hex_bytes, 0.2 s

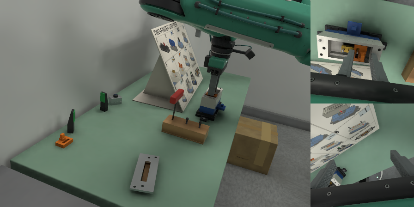R 240 188 1204, 0 100 0, 67 0 74, 110. L 237 325 889, 0 100 1, -38 0 -92, 32. Camera 1217, 5 41 91, 99 -12 0

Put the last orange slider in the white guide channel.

8008008008008008000007FC80477E7FF8047B9B63
